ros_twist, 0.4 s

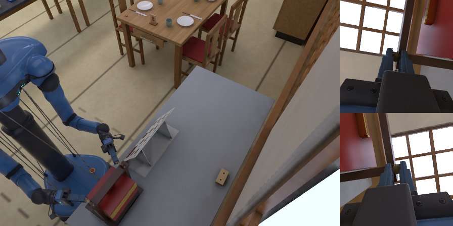R 564 -119 301, 87 49 1, -1 0 100, 16. L 567 124 302, 86 -50 0, 0 0 -100, 16. Base. Camera 1114 -180 1531, -31 48 -82, 84 54 0

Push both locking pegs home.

right_twist: {linear: {x: 0.000, y: 0.000, z: 0.000}, angular: {x: 0.00, y: 0.00, z: 0.00}}
right_gripper: {position: 0.000}
left_twist: {linear: {x: 0.007, y: 0.000, z: 0.000}, angular: {x: 0.00, y: 0.00, z: 0.00}}
left_gripper: {position: 0.000}
cmd_vel: {linear: {x: 0.000, y: 0.000}, angular: {z: 0.000}}
